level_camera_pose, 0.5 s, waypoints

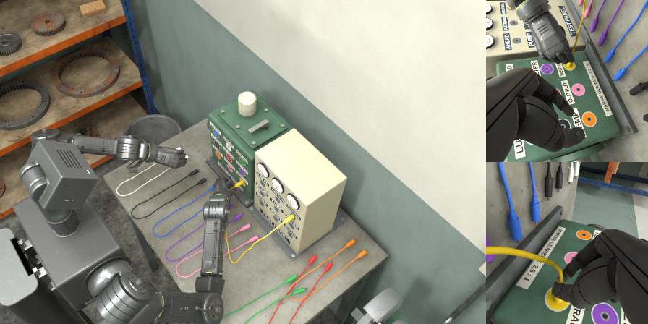R -48 1381 891, 66 55 51, -62 0 79, 0, tips 14 31 104, 14 47 105, 5 38 54, -8 36 48, -18 35 43. L -230 1308 962, 38 67 64, -86 0 51, 8, tips 13 -24 105, 13 -54 105, 5 -36 62, -8 -34 56, -18 -32 50. Base. Camera 1464, -1 81 59, 100 1 0
R488845473566555551438500579000t500500500i500500500m500500500r500500500l500500500 L442827490538567564414500551008t500500500i500500500m500500500r500500500l500500500 B500500500

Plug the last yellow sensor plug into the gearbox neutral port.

R487845472566555551438500579000t500507497i501493498m500500501r500499500 Lt500499500r500500501
